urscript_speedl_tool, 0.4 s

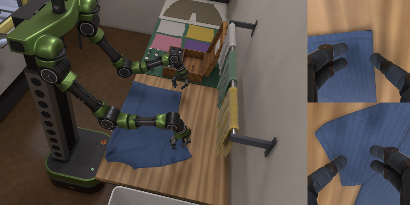R 253 1230 877, 0 100 0, -99 0 -14, 32, tips 0 -25 146, 12 24 147, -12 24 147. L 288 1231 1385, 0 100 0, 91 0 -41, 31, tips 0 25 145, 12 -24 147, -12 -23 146. Base. Camera 2128, 6 71 70, 100 -9 0

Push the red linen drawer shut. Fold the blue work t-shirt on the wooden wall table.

speedl(in_tool([0.000, 0.000, 0.003, 0.00, 0.00, 0.00]), a=5) # right
rq_move(191) # right
set_thumb([0.000, 0.000, 0.000]) # right
set_index([0.000, 0.000, 0.000]) # right
set_middle([0.000, 0.000, 0.000]) # right
speedl(in_tool([0.000, 0.000, 0.003, 0.00, 0.00, 0.00]), a=5) # left
rq_move(193) # left
set_thumb([0.000, 0.000, 0.000]) # left
set_index([0.000, 0.000, 0.000]) # left
set_middle([0.000, 0.000, 0.000]) # left
set_base([0.000, 0.000, 0.000])
